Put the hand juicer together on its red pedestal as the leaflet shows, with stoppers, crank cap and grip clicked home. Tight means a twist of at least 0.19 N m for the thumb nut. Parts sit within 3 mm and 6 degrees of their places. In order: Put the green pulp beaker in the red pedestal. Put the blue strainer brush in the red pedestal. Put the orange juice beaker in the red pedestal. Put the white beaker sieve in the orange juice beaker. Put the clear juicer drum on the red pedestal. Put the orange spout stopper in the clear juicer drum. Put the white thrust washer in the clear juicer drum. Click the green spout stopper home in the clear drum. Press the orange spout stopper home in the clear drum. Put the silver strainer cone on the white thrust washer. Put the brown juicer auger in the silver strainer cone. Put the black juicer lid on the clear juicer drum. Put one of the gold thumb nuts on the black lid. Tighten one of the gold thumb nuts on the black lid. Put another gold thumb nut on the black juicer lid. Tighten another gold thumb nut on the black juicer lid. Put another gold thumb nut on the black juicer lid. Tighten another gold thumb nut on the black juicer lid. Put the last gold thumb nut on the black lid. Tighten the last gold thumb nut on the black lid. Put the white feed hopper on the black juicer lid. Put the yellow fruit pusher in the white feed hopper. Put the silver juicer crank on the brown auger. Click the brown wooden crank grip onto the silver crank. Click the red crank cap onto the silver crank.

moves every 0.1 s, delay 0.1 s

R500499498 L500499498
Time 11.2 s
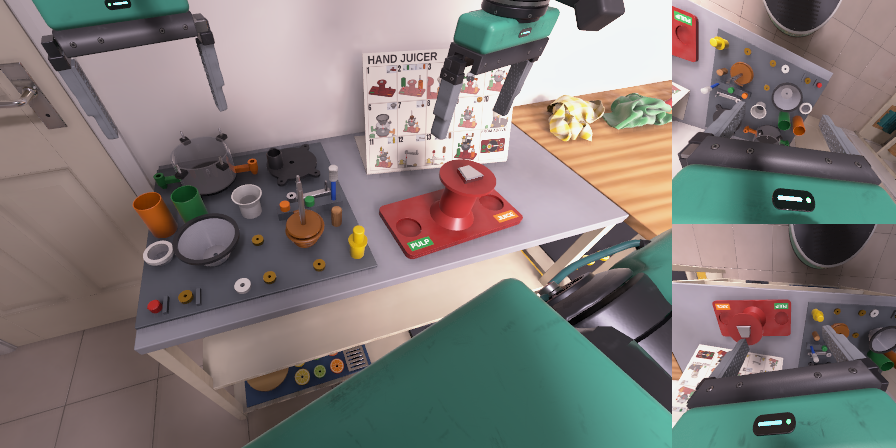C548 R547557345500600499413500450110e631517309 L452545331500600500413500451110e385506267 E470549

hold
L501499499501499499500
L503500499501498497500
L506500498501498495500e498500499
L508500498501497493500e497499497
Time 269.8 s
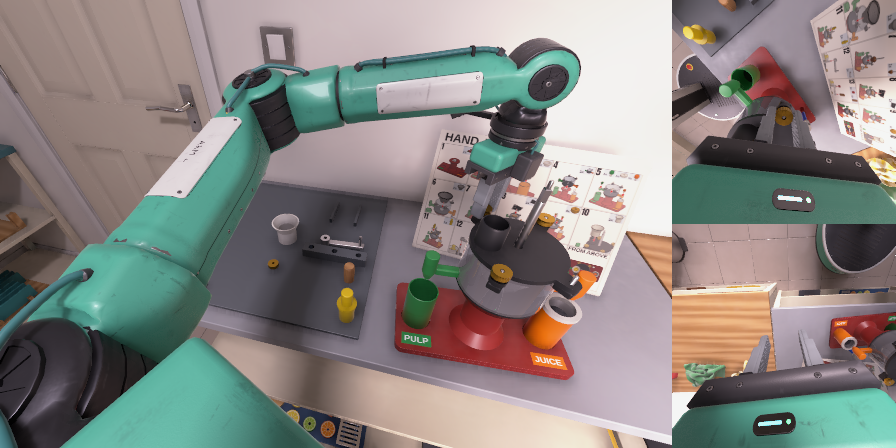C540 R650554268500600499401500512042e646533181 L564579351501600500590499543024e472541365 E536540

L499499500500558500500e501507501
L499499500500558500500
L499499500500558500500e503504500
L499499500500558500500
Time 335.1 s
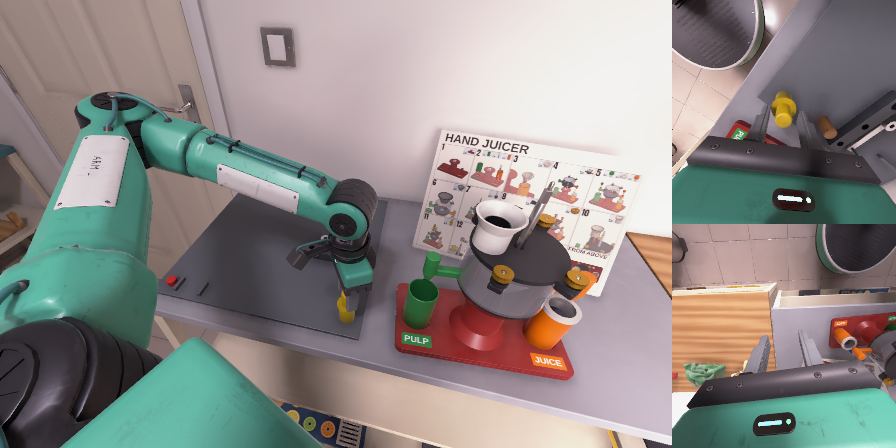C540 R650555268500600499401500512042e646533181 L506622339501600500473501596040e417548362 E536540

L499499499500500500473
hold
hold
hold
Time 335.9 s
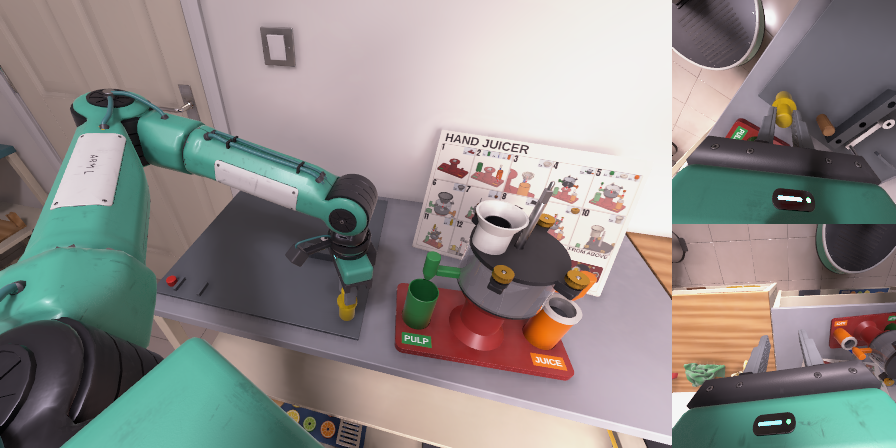C540 R650555268500600499401500512042e646533181 L506619339501600500473501596022e417547362 E536540

L499452499500499500500
L499445500
L500441500e499477494
L504439499500499500500e505473495
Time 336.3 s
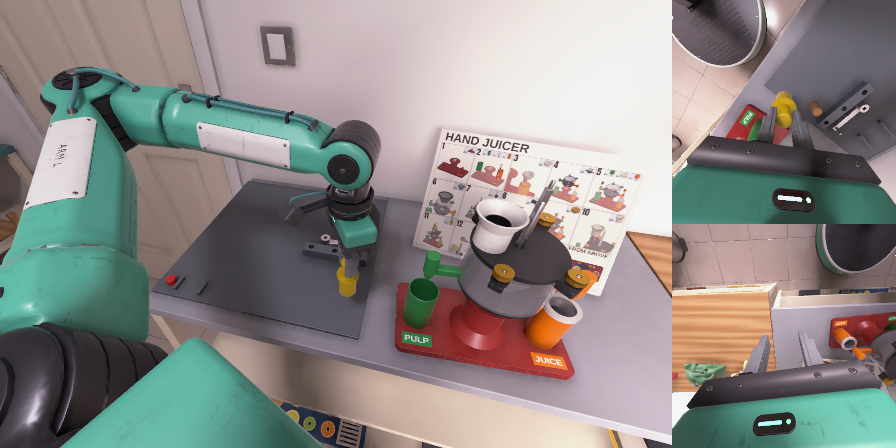C540 R650554268500600499401500512042e646533181 L506593339502600500472501596022e414536359 E536540

L510441498e512473497
L519443498e523472499
L527448498500499501500e532472501
L535453497e540471501
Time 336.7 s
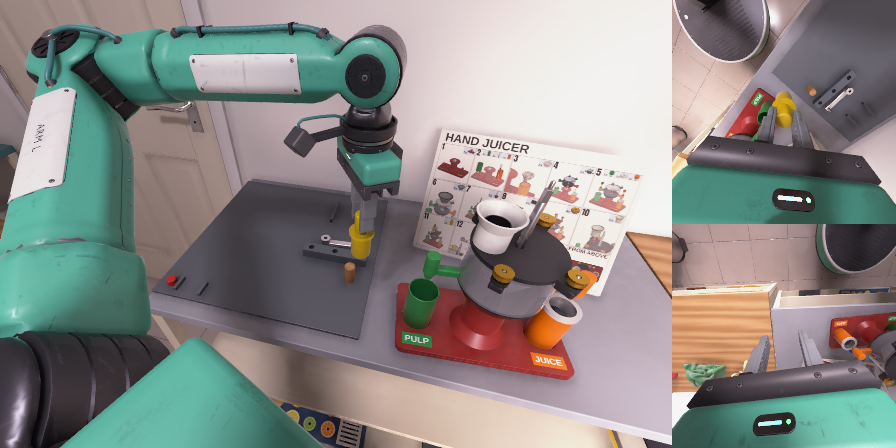C540 R650554268500600499401501512042e646533181 L512571339502600500472501596022e419527358 E536540

L541458496e545472500
L547462495500499499500e549473498
L549466495e551476495
L550468495e553478492
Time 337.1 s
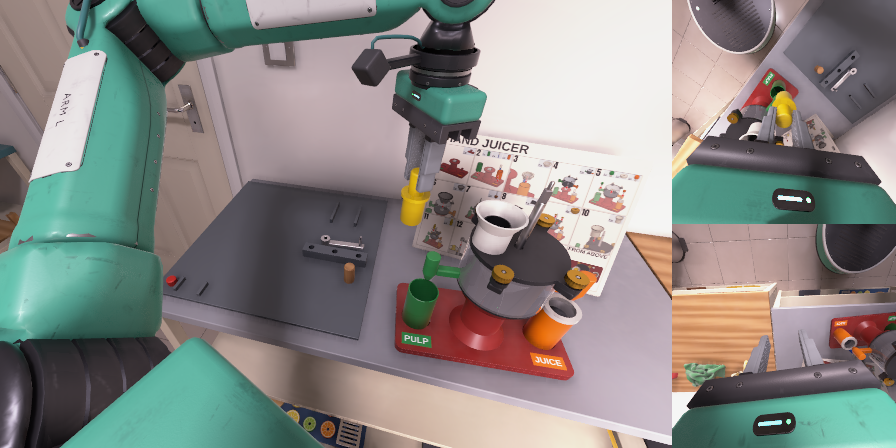C540 R650555268500600499401501512042e646533181 L531553336501600499470501595022e438514357 E536540

L550469495501499500500
L549474495
L545484496
L530503498500499499500
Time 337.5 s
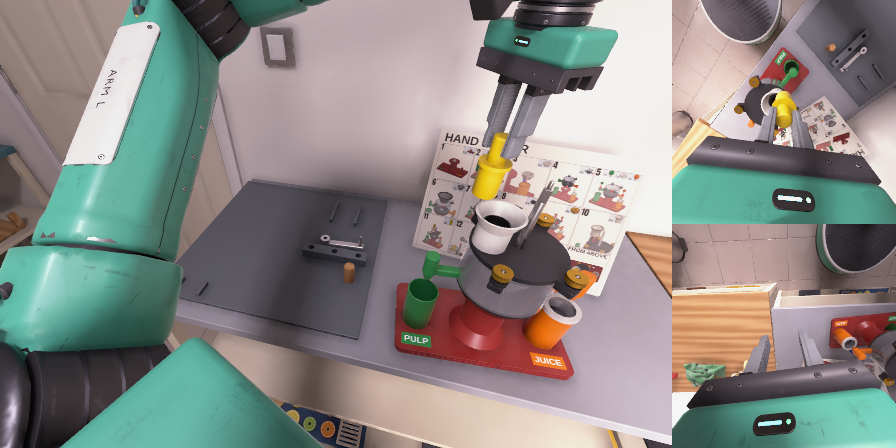C540 R650555268500600499401500512042e646533181 L553541334501600499470501595022e460505352 E536540

L513518499e513506501
L502520500e503506503
L498513500
L498508499
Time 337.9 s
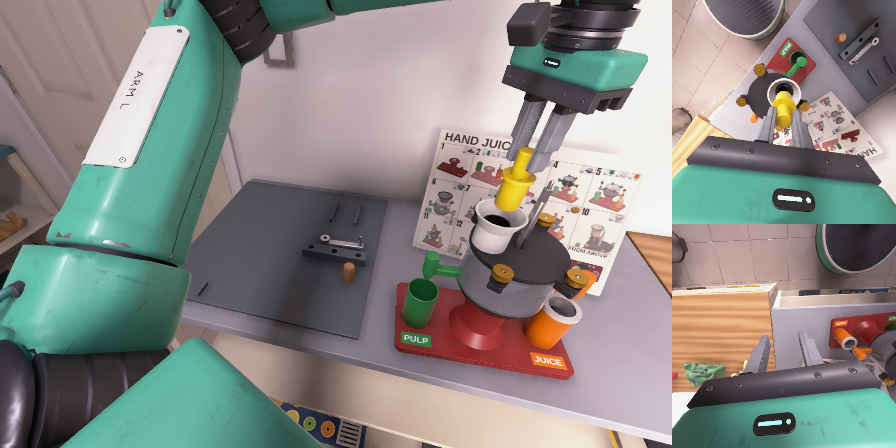C540 R650554268500600499401500512042e646533181 L560547333501600499469501595022e468506351 E536540

L499505500
L499502500
hold
hold
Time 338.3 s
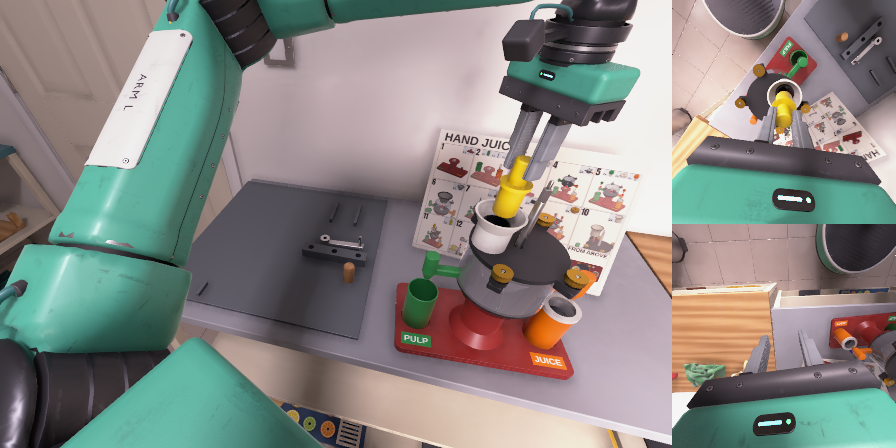C540 R650555268500600499401500512042e646533181 L560549333501600499469501595022e468507352 E536540

L498499500
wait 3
L498500500
hold
L498499500
hold
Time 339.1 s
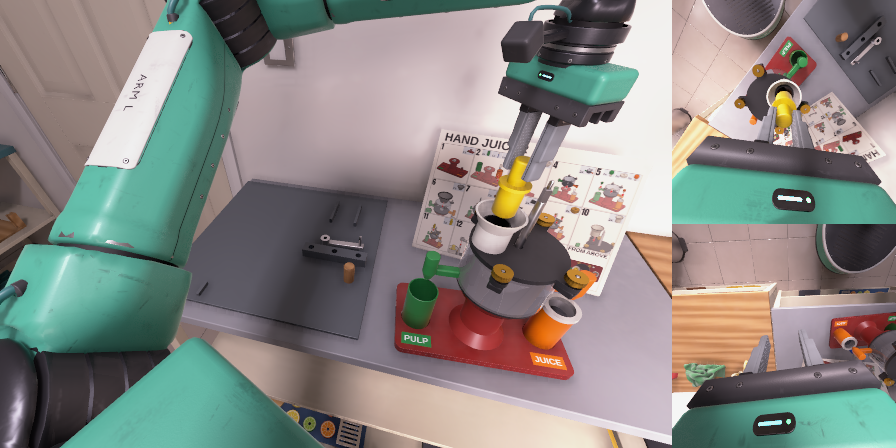C540 R650554268500600499401500512042e646533181 L560549334501600499469501595022e468508352 E536540

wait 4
L498507500
L497515500
L497515500
L498510500
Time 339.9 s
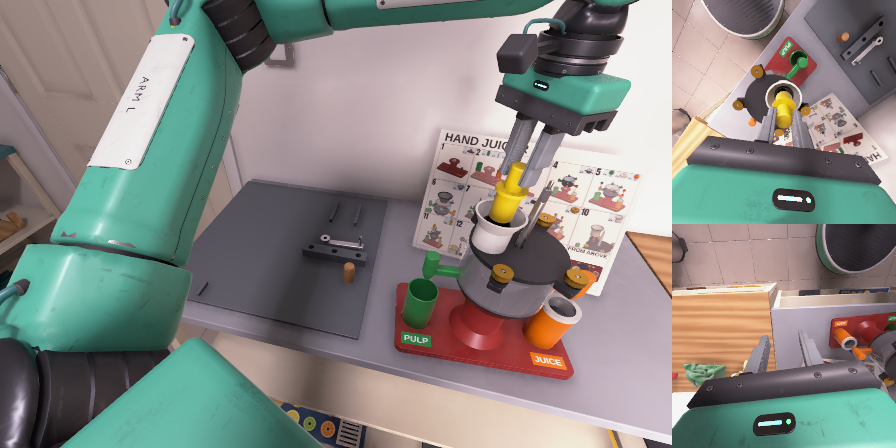C540 R650554268500600499401500512042e646533181 L560553334501600499469501595022e468509353 E536540

L499512500
L499516499
L498518499e501506503
L498517500e501505503
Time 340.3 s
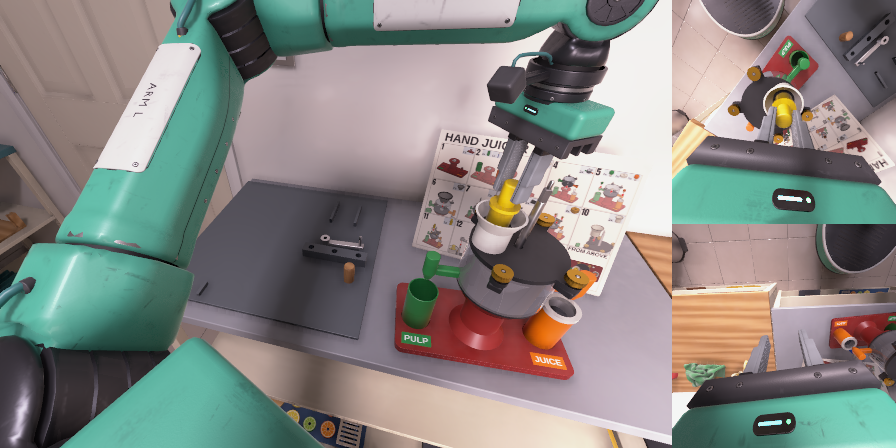C540 R650554268500600499401500512042e646533181 L560559334501600499469501595022e468512355 E536540

L498513500
L498509500
L499504499
L499500499
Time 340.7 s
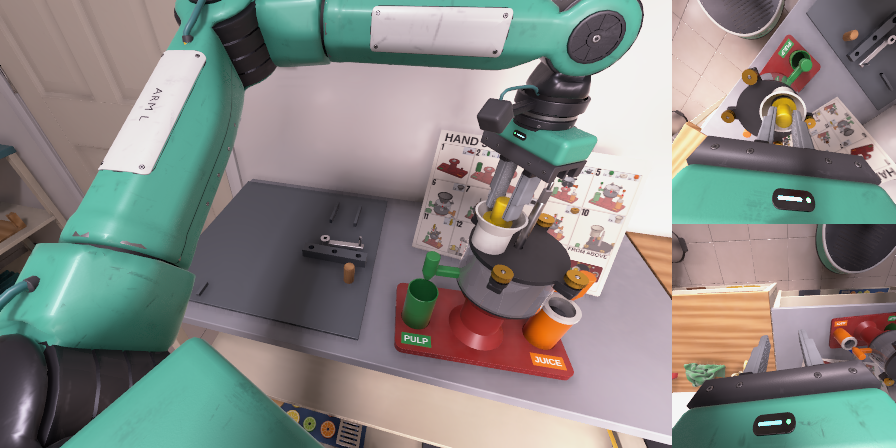C540 R650555268500600499401500512042e646533181 L560566334501600499469501595022e468514356 E536540

hold
hold
L498500500500500500514
hold
hold
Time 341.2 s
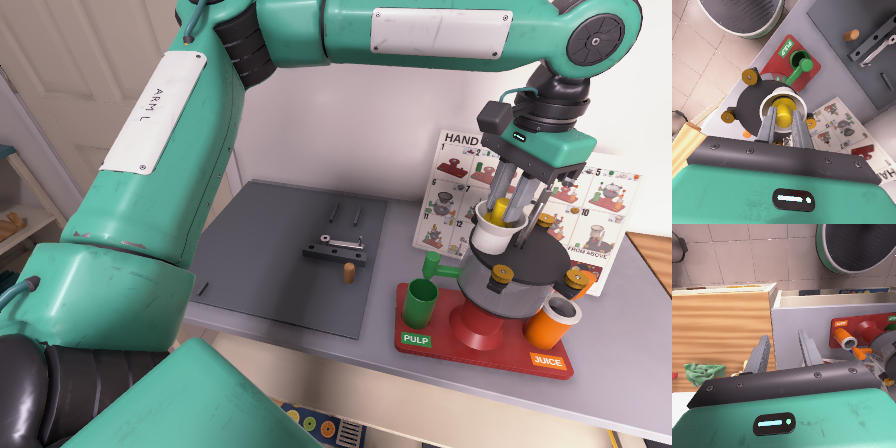C540 R650555268500600499401500512042e646533181 L560566334501600499469501595028e468514356 E536540

L499499499
L499493499
L498483500
L494474504500502500500
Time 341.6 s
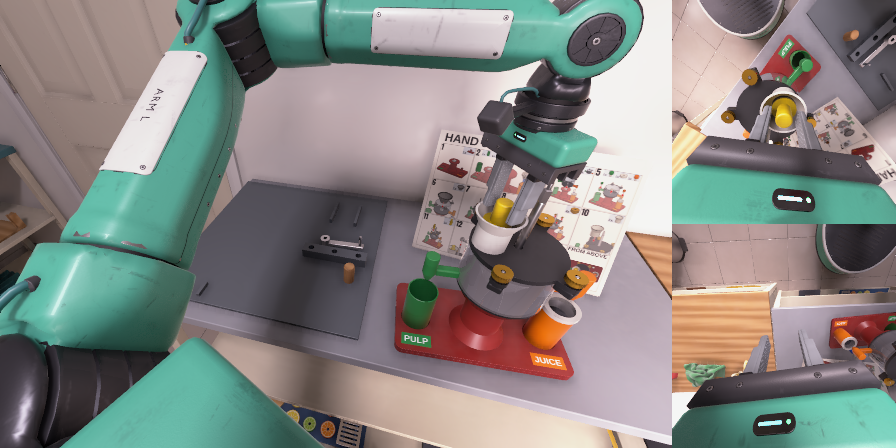C540 R650555268500600499401500512042e646533181 L560565334501600499469501595036e468514356 E536540

L486468512500504500500
L477481521500505500500e478499502
L468508530500506500500e469511509
L463527535500508500500e464522514
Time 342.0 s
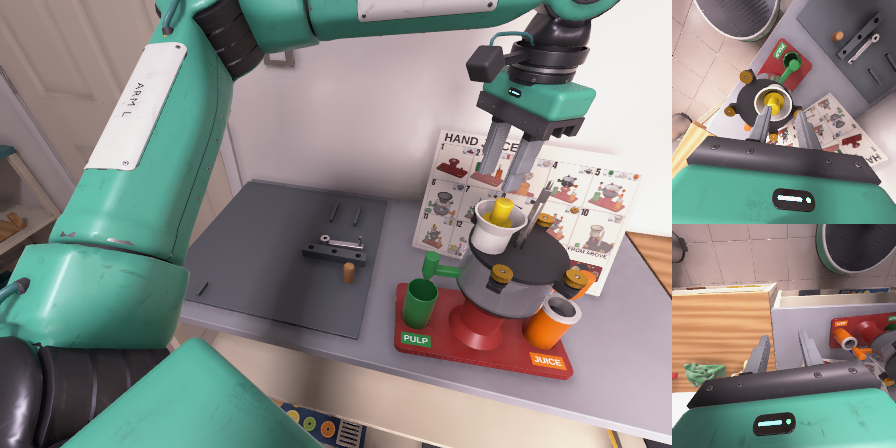C540 R650555268500600499401500512042e646533182 L554554339501600499474501596036e462511356 E536540

L463533535500508500500e463525513
L464533533500507500500e465525510
L464532532500507500500e466525508
L464532533500507500500
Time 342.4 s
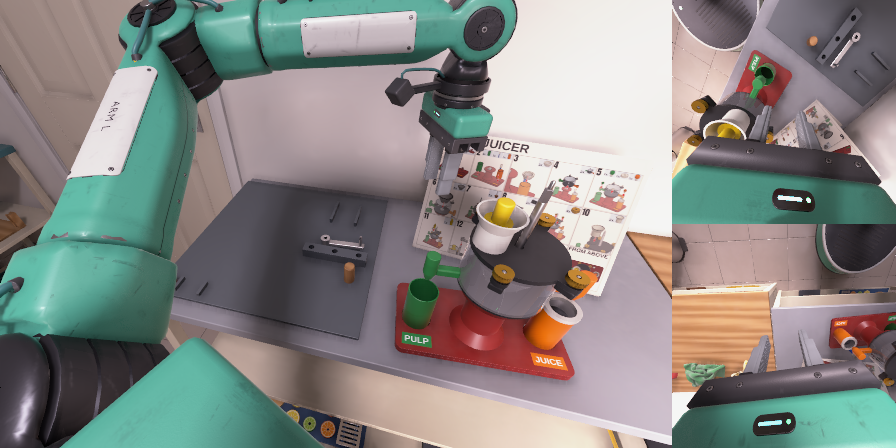C540 R650554268500600499401500512042e646533181 L537570356502600499486501599036e441524362 E536540

L464532534501507500500
L464533534501507500500
L465532533500507501500e471520499
L465532533500507501500e473520498
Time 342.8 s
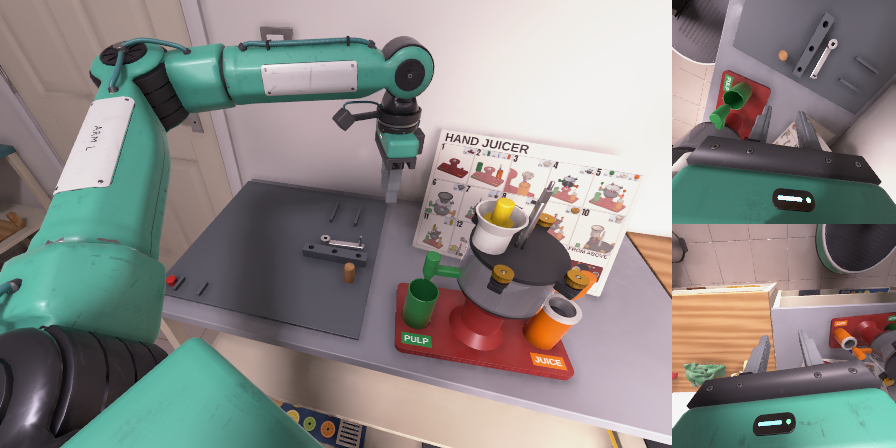C540 R650555268500600499401500512042e646533181 L524583370502600500496500600036e430533363 E536540

L465533533500507500500e474520497
L466537531500508500500e478520497
L470540528501508500500e482519497
L476545522501507500500e487518498
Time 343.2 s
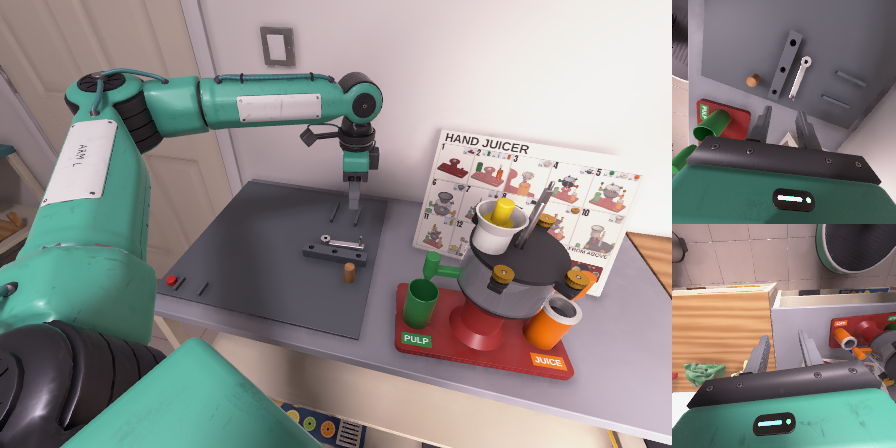C540 R650555268500600499401500512042e646533181 L509598386501600499507500600036e418542362 E536540

L483548516501506500500
L490543509501505500500
L495534504500504499500
L498524501500503499500
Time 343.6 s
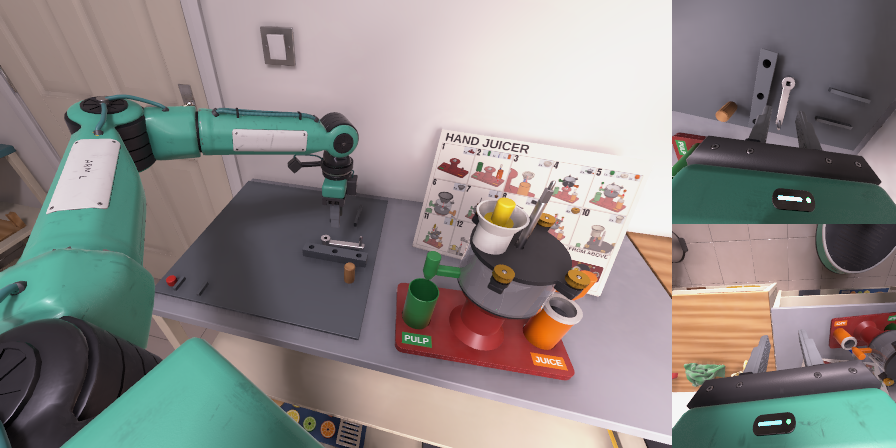C540 R650554268500600499401500512042e646533181 L502619394501600500517500599036e414550361 E536540

L499516499
L500509499
L500505499
L500502499
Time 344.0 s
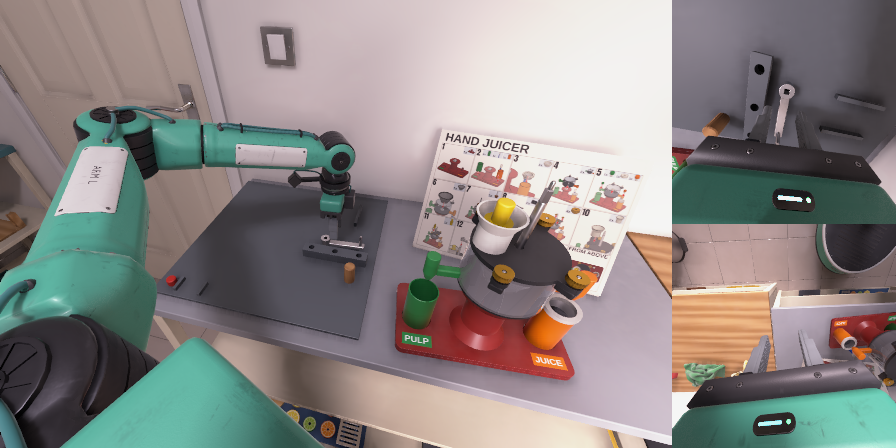C540 R650554268500600499401501512042e646533181 L501628394502600500520500598036e414553362 E536540

hold
hold
L499499499
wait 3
L501499499
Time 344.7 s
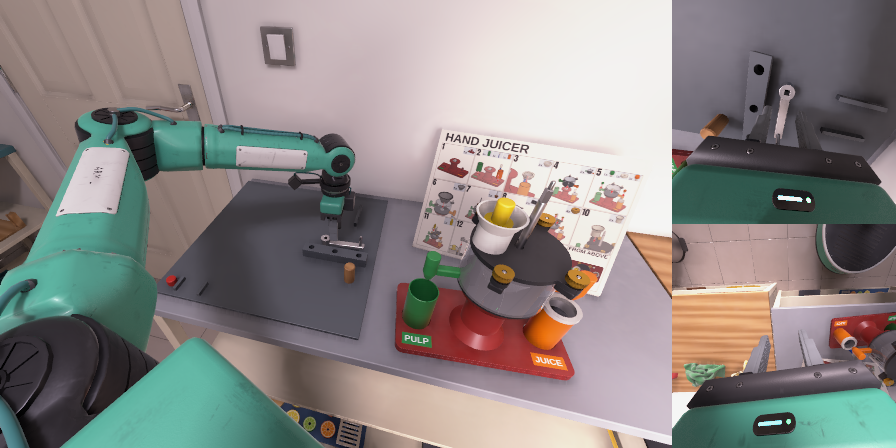C540 R650554268500600499401500512042e646533181 L501628394502600500520499598036e414553362 E536540

hold
hold
hold
L499506499500500500489
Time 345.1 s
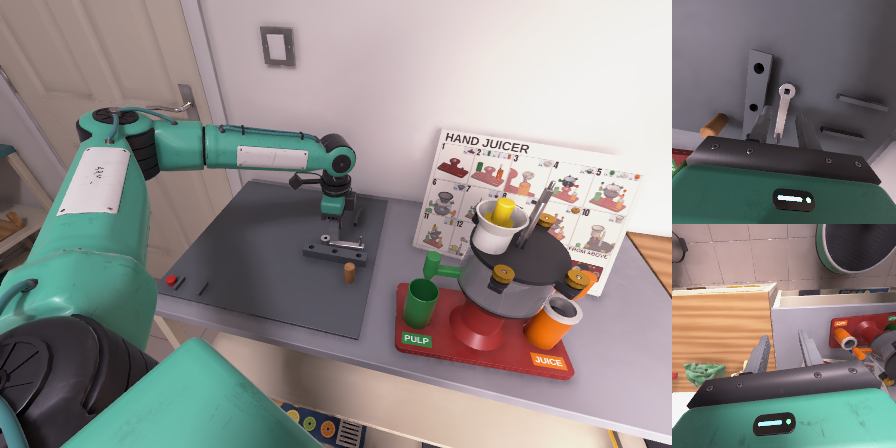C540 R650554268500600499401500512042e646533181 L502628394502600500520499598036e415553362 E536540

L499514499e505502502
L500516500501500501500
L500513500
L499511499500500500500
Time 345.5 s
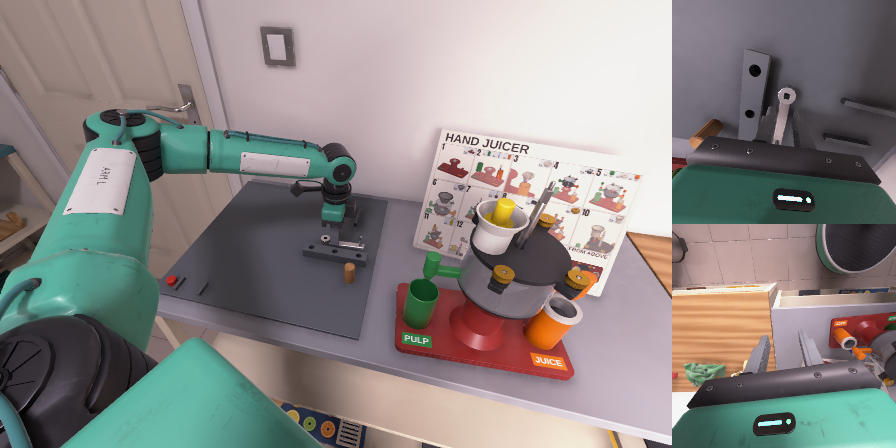C540 R650555268500600499401501512042e646533181 L502634394501600501520499598025e416554362 E536540

L499507499
L500504499
L500503499
hold
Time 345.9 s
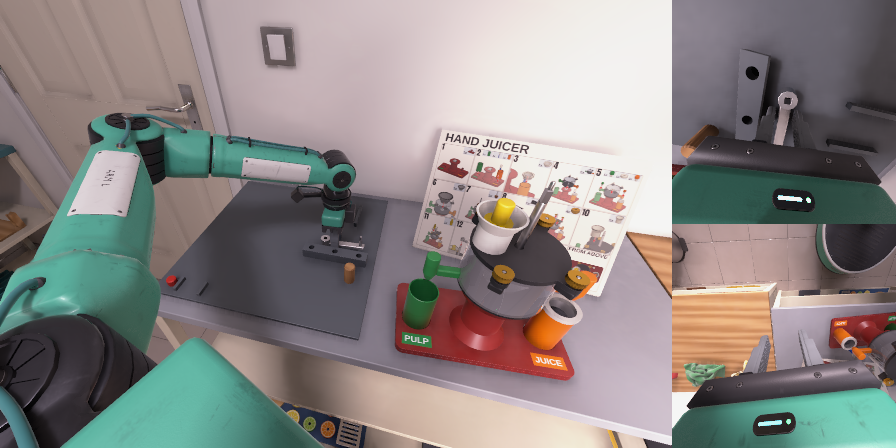C540 R650555268500600499401500512042e646533181 L502638394501600501519499598025e417556363 E536540

hold
hold
L499499499500500500482
hold
hold
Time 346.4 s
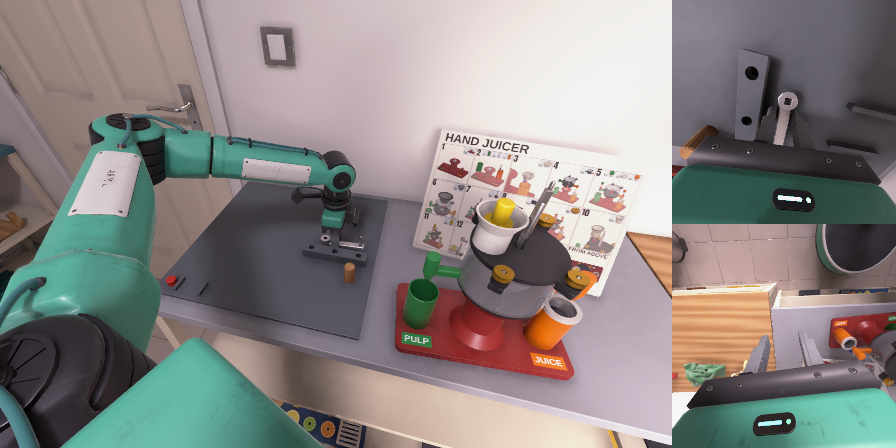C540 R650555268500600499401500512042e646533181 L502638394501600501519499598015e417556363 E536540

hold
L500493500
L500484500
L499471499
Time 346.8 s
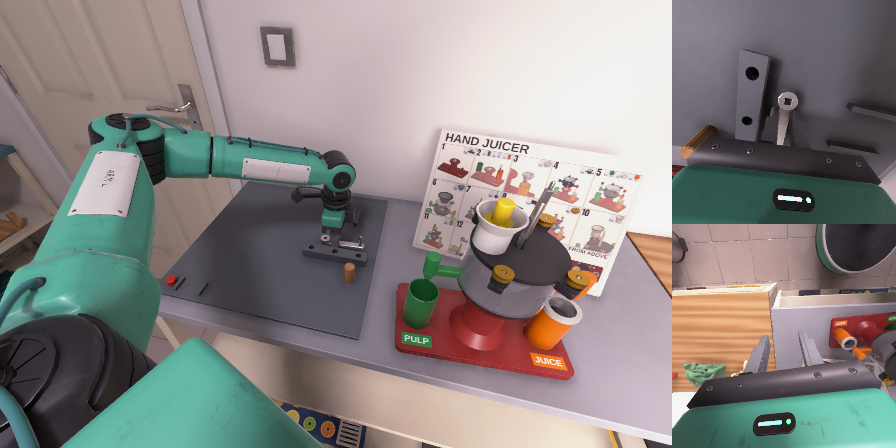C540 R650555268500600499401500512042e646533181 L502637394501600501519499598015e416556363 E536540

L499458499e495485497
L504449495e499482498
L511446490e505481500
L520450483e513483503
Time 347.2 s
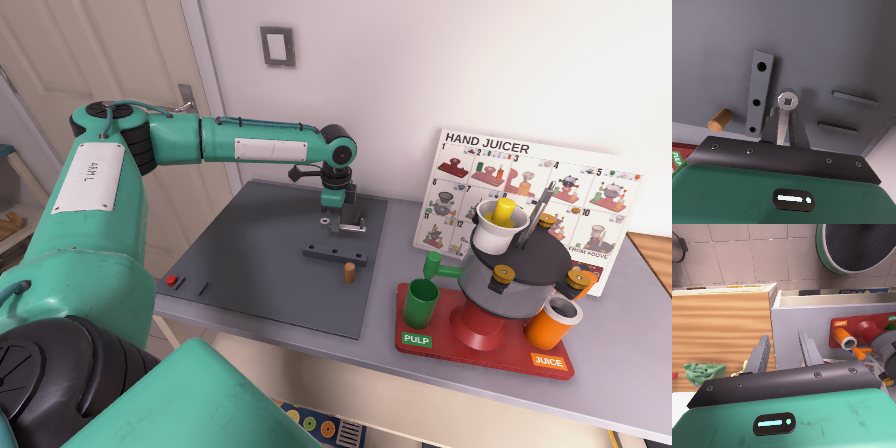C540 R650554268500600499401501512042e646533181 L502620393502600501520499598015e414550361 E536540

L529456476e521482505
L534462472e527481506
L536463470e530482506
L536463469e532481505
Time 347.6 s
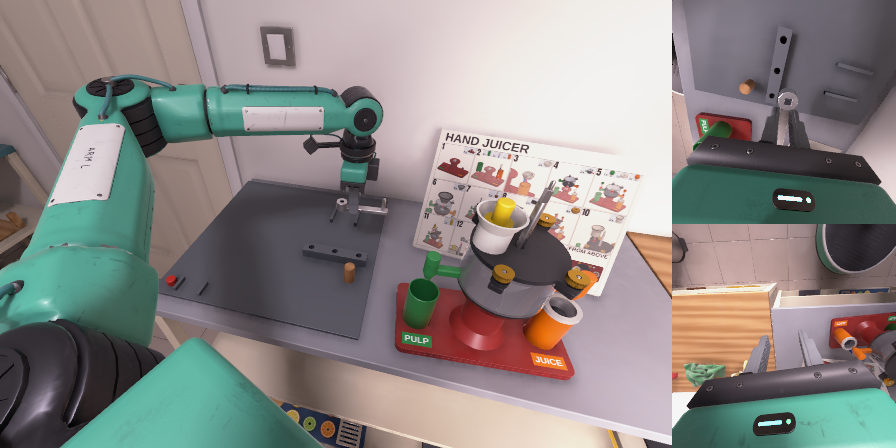C540 R650554268500600499401500512042e646533181 L514600384501600501520499598015e422542363 E536540

L536463470e533479503
L535464471e535478501
L536464470
L536463470
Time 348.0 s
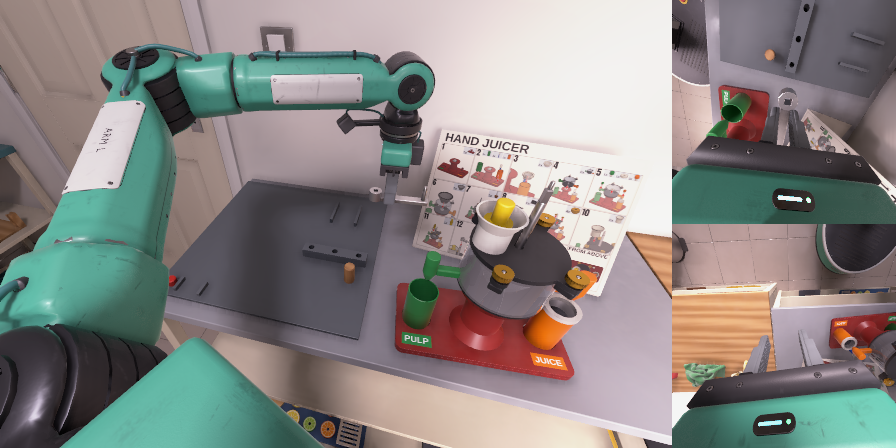C540 R650554268500600499401501512042e646533181 L529584370501600500520500598015e436532364 E536540

L535464471
L535464471e539478493
L535464470e540478491
L535464470e540478488
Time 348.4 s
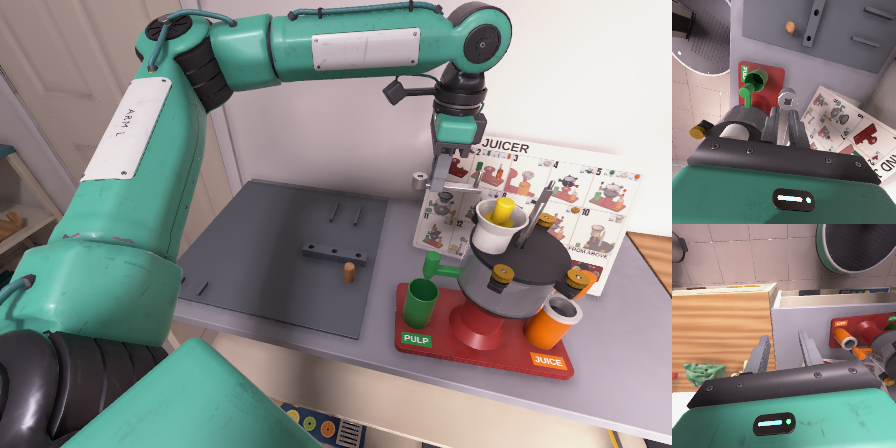C540 R650554268500600499401500512042e646533181 L546568357501600500520500598015e452523362 E536540

L536464470e541479486
L535463470e541479483
L534464471
L534466471
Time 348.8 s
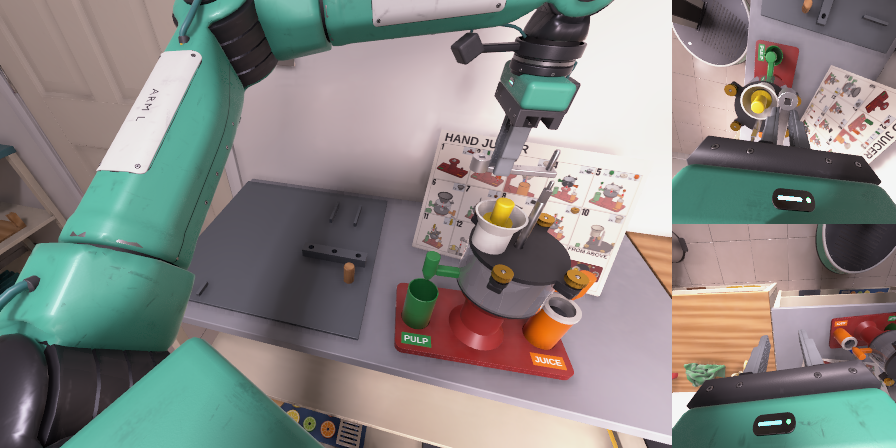C540 R650555268500600499401500512042e646533181 L561553343501600500520500598015e469513355 E536540

L534470472
L526484477e530490482
L514506487
L504517495
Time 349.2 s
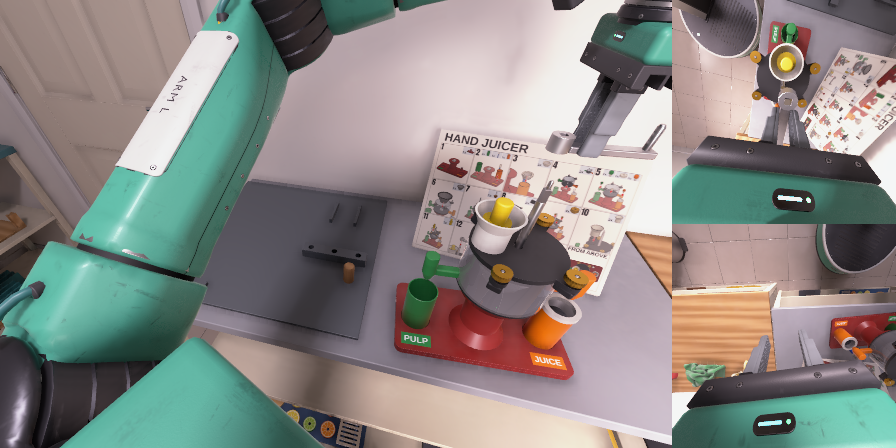C540 R650555268500600499401500512042e646533181 L576541331500600500520500598015e485506346 E536540

L499515499
L498509500
L499505500
L499502499
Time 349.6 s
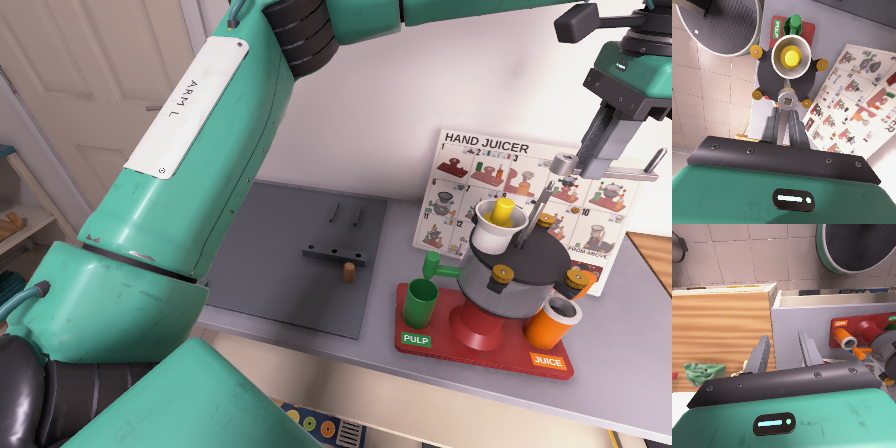C540 R650555268500600499401500512042e646533181 L577547330501600499520500598015e486509347 E536540

hold
L498500500
hold
hold
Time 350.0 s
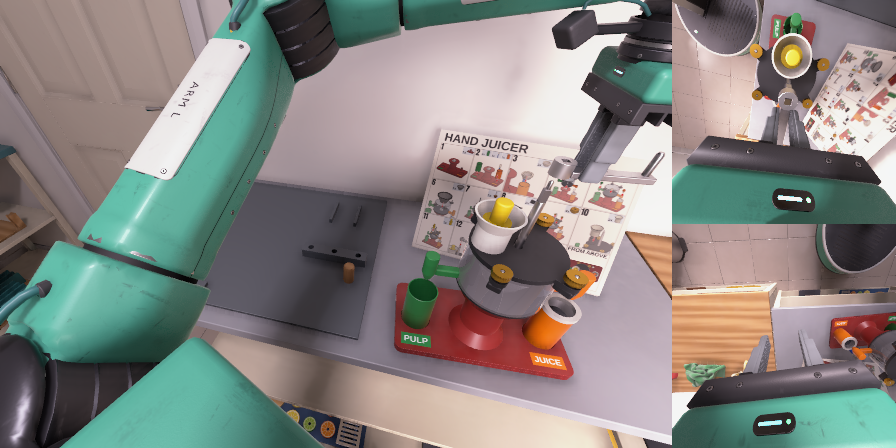C540 R650555268500600499401500512042e646533181 L577548330501600500520500598015e486509348 E536540

hold
hold
L497499499
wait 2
L498498500
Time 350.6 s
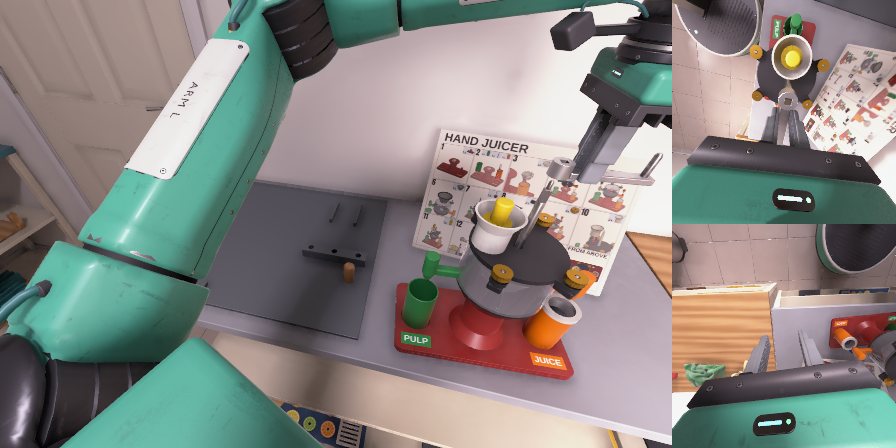C540 R650555268500600499401500512042e646533181 L577549330501600500520500598015e486509348 E536540

hold
L498499500
hold
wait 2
L499502501501498500500
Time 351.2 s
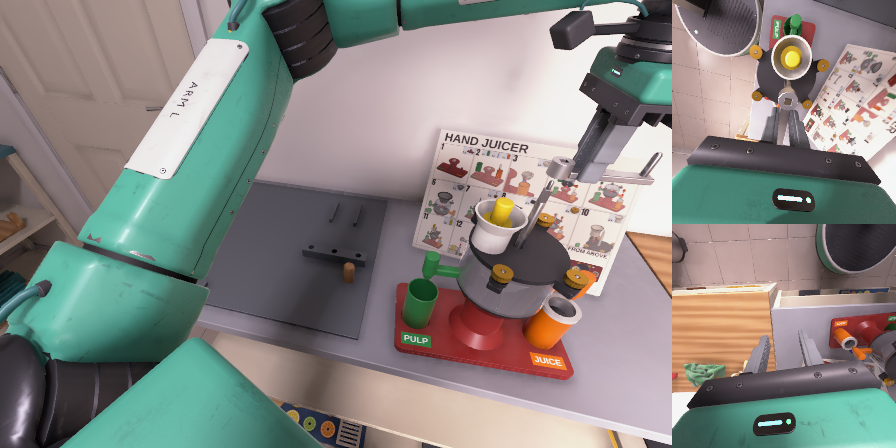C540 R650555268500600499401500512042e646533181 L577548330501600500520500598015e486509348 E536540

L499506502
L499507501500499500500
L498507501
L498506500
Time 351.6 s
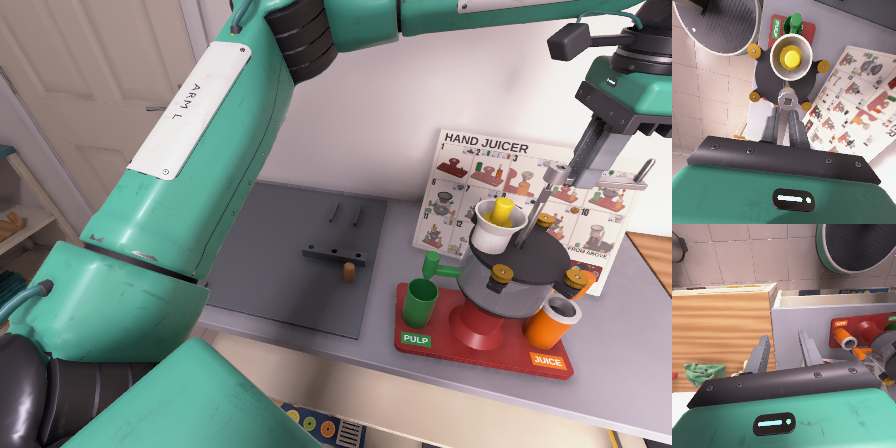C540 R650555268500600499401500512042e646533181 L577552330501600500518500598015e486511348 E536540

L498506499
L499506499
L499506500
L498507500e501502501
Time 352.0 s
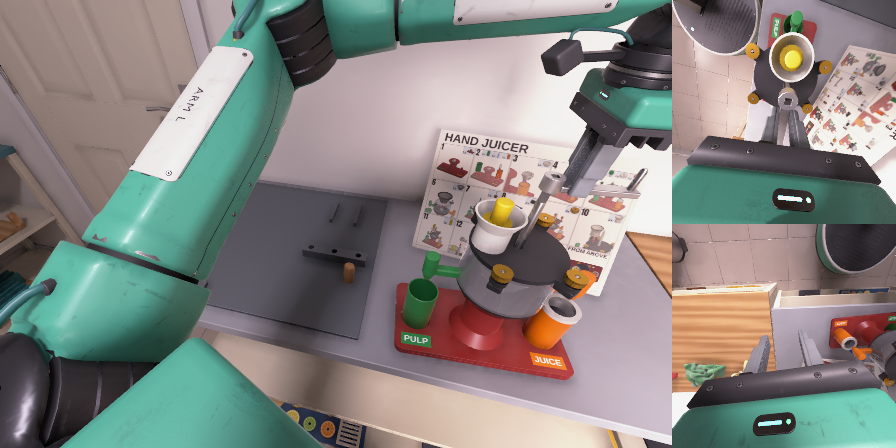C540 R650555268500600499401500512042e646533181 L577554330501600500518500598015e486512349 E536540

L498509500e500502501
L498508499
L498507499
hold
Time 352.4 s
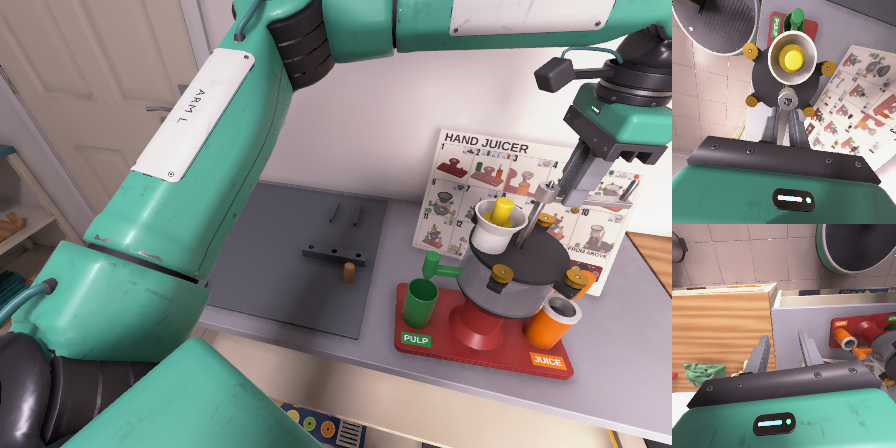C540 R650555268500600499401500512042e646533181 L577558330501600500518500598015e486513350 E536540

hold
L499500500
hold
L498500500500500500528
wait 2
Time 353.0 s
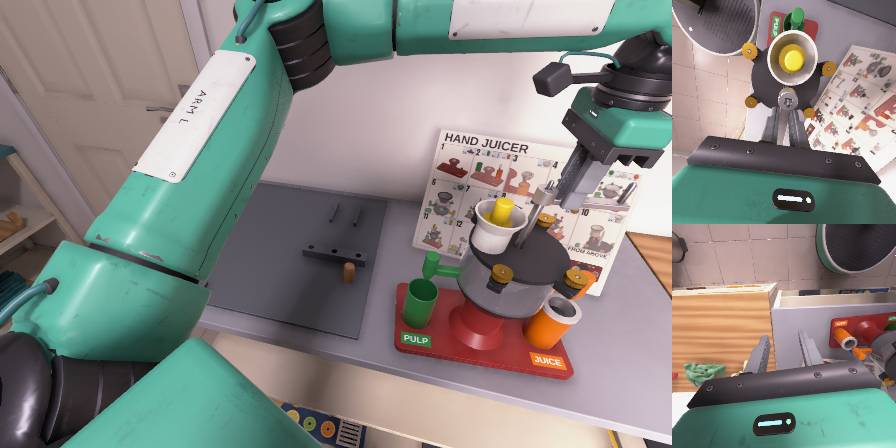C540 R650555268500600499401500512042e646533181 L577559330500600500518500598018e486513350 E536540

hold
L499497499
L499488499
L497477500
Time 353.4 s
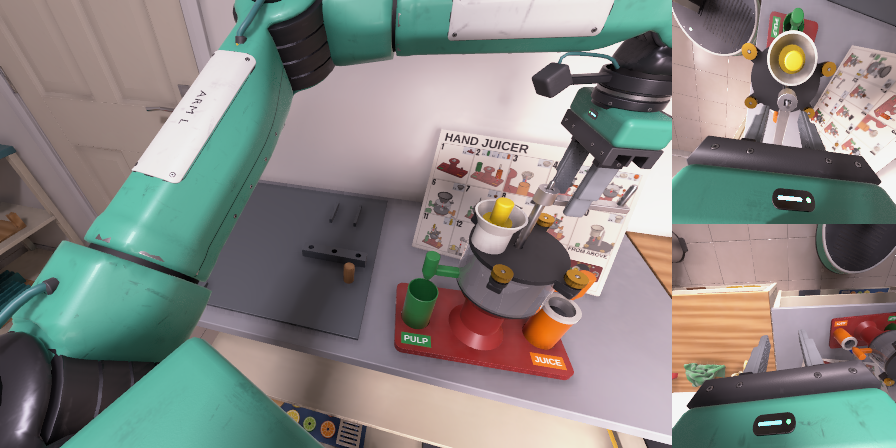C540 R650555268500600499401500512042e646533181 L577559330500600500518500598043e486513350 E536540

L491465503500499499500
L482461508e487485496
L467480514500499500500e472493506
L454505520500498500500e459506517
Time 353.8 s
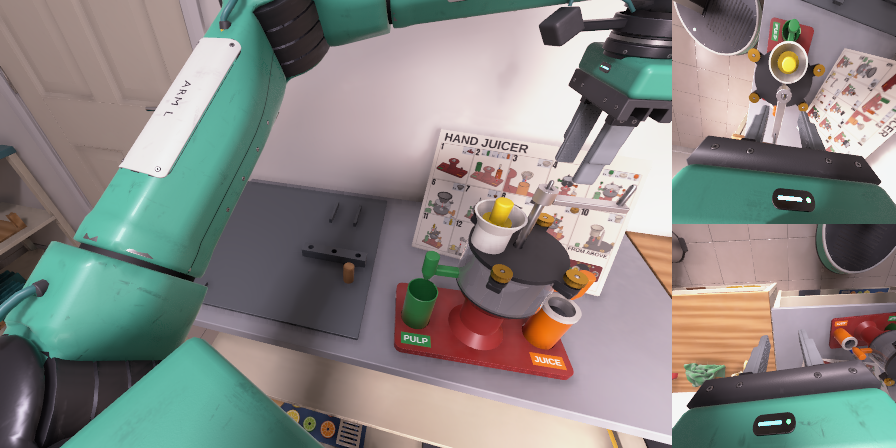C540 R650555268500600499401500512042e646533182 L572544333501600500517500599043e478508350 E536540

L450524523e453515521
L452531522500499500500e454519519
L454532520500499500500e456521516
L454531519499498500500e455522513
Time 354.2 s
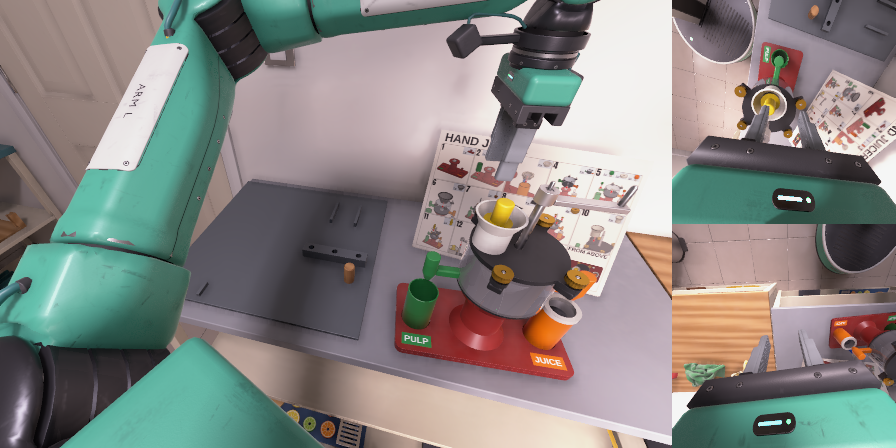C540 R650555268500600499401500512042e646533181 L554554342502600500515499599043e462513356 E536540

L453531520e455523510
L453532521500499501500e455523507
L454534520500499501500e456524504
L456536519500498500500e457526502
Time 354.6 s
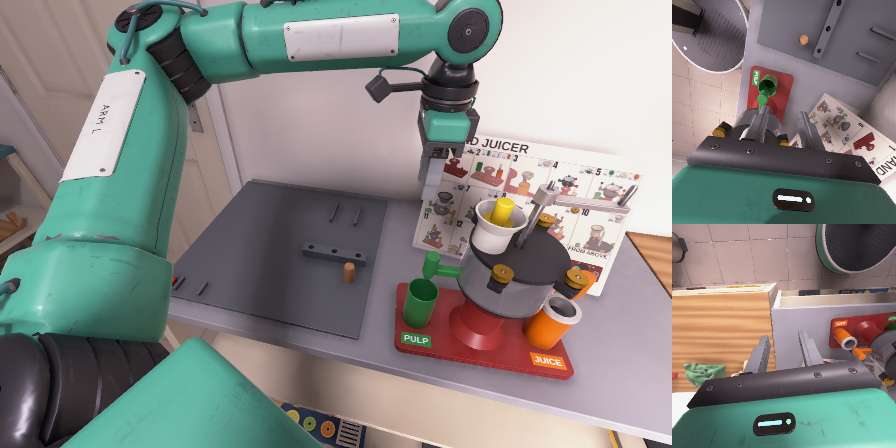C540 R650555268500600499401500512042e646533181 L534568351502600500513500599043e441523361 E536540

L461539517e462526500
L464544515500499500500e467527499
L470548512500499500500e473525498
L476551510500498500500
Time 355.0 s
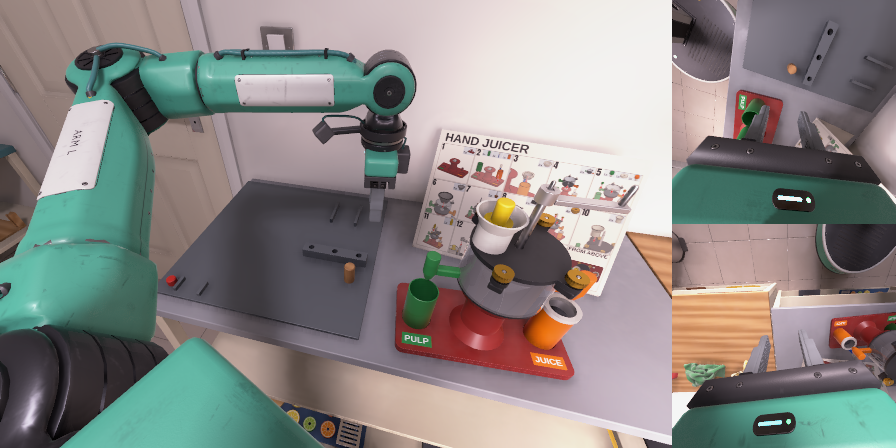C540 R650554268500600499401500512042e646533181 L517586360502600500511500599043e423534361 E536540

L483552507
L488551504
L493541502500499500500
L497530501e502508502
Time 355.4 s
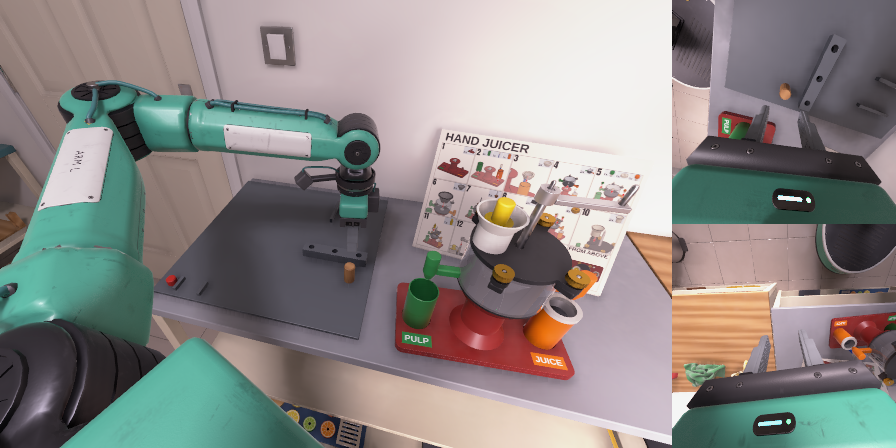C540 R650554268500600499401500512042e646533181 L509612364502600500508500600043e415547361 E536540

L499520500
L500512499
L500507499
L500504499
